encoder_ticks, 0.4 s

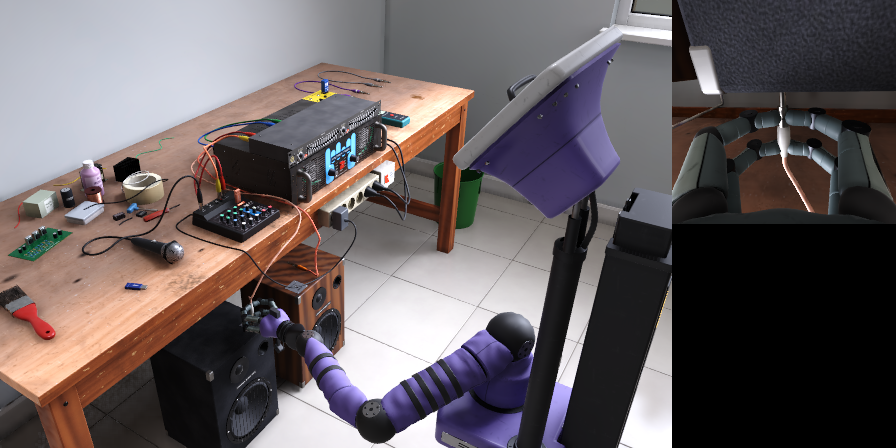R joints -63 110 -87 95 17 -24 4, 795 108 449, 99 -15 -5, 15 99 2, 3, tips 19 -10 128, 18 9 129, -18 10 129, -18 -10 129. Torso joints 62. Camera -245 1186 1613, 48 -71 -51, -83 -55 -1
1328,3300,1062,3126,2239,1779,2089,3,19,-10,128,18,9,129,-18,10,129,-18,-10,129,62

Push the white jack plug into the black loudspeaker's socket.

1335,3263,1091,3119,2200,1774,2051,0,19,6,117,18,-19,107,-18,-18,109,-18,18,106,63
